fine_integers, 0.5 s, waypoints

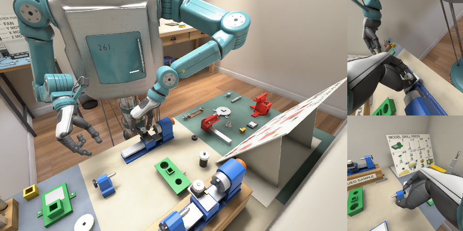R 439 -122 142, 32 56 -76, 87 -50 0, 20, tips 16 23 125, 15 72 125, 7 44 74. L 341 39 81, 0 0 -100, -20 98 0, 15, tips 14 -34 124, 24 -65 125, 6 -63 125. Base. Camera 833 23 503, -77 21 -61, 29 96 -3
43938,-12250,14193,-23065,-13318,-8393,2006,1553,2280,12453,1515,7197,12512,650,4375,7366,34129,3925,8057,-3180,31227,-8,1549,1430,-3381,12358,2393,-6517,12512,632,-6342,12483,0,0,0

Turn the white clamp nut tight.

43871,-12236,14267,-23060,-13323,-8402,2022,1578,2342,12458,1511,7179,12513,648,4371,7310,34063,3988,8092,1577,31403,57,1786,1523,-3224,12383,2385,-6681,12522,628,-6364,12486,-6,-10,2
